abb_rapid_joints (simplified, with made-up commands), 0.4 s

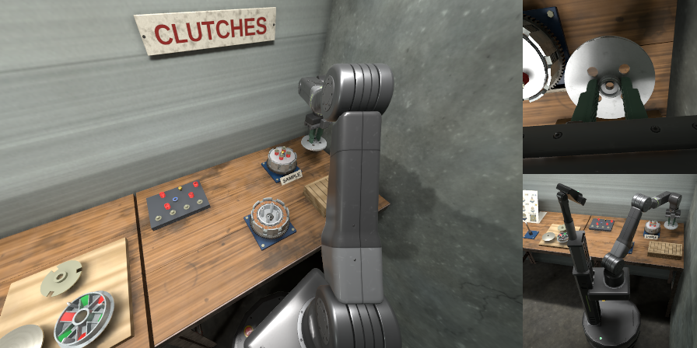R joints -51 50 51 0 79 -26, 520 458 983, 0 0 -100, 97 -23 0, 26. Torso joints 432. Base. Head 50 45. Camera -115 65 1476, 45 54 -71, 77 -64 0
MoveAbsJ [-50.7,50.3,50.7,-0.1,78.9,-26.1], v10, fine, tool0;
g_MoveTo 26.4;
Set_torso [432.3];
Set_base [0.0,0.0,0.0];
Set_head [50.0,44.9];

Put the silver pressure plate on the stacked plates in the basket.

MoveAbsJ [-56.8,36.7,71.3,-0.1,72.0,-20.5], v300, fine, tool0;
g_MoveTo 0.0;
